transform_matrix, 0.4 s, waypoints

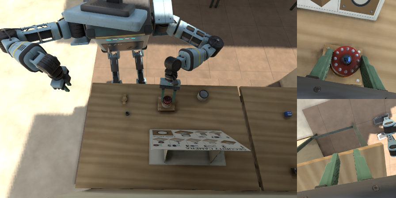R 404 -311 160, 0 1 -100, -98 18 0, 27. L 504 231 90, 63 -14 -76, -22 -98 0, 50. Base. Camera 901 51 1016, -40 7 -91, 12 99 2
right matrix: -0.182 -0.983 0.000 0.404 -0.983 0.182 0.007 -0.311 -0.007 0.001 -1.000 0.160; gripper: 0.027
left matrix: 0.742 -0.221 0.633 0.504 -0.168 -0.975 -0.143 0.231 0.649 0.000 -0.761 0.090; gripper: 0.050
base: 0.000 0.000 0.000

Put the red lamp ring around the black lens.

right matrix: -0.182 -0.983 0.000 0.405 -0.983 0.182 0.007 -0.311 -0.007 0.001 -1.000 0.160
left matrix: 0.744 -0.222 0.630 0.504 -0.171 -0.975 -0.141 0.231 0.646 -0.002 -0.764 0.090; gripper: 0.046
